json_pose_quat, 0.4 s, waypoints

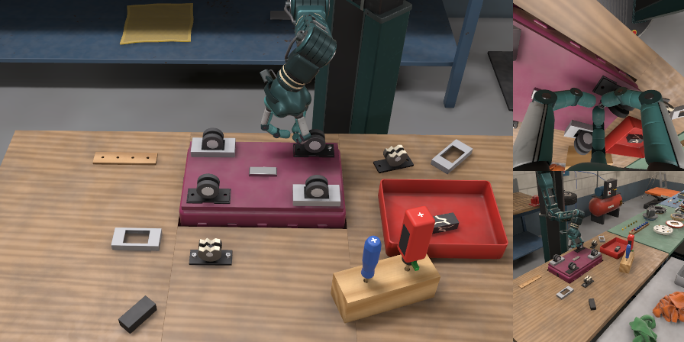R 314 245 100, -11 9 -99, -80 59 14, 11, tips 0 -13 135, 12 7 136, -12 7 136. Base. Camera 1012 1067 1096, -41 -57 -72, -80 59 -1
{"arm": {"position": [0.314, 0.245, 0.100], "rotation": [0.029, 0.449, -0.891, -0.063], "gripper": 0.011, "thumb": [0.000, -0.013, 0.135], "index": [0.012, 0.007, 0.136], "middle": [-0.012, 0.007, 0.136]}, "base": [0.000, 0.000, 0.000]}

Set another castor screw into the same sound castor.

{"arm": {"position": [0.309, 0.244, 0.083], "rotation": [0.029, 0.441, -0.895, -0.064], "gripper": 0.009, "thumb": [0.000, -0.014, 0.135], "index": [0.011, 0.006, 0.136], "middle": [-0.011, 0.007, 0.136]}}
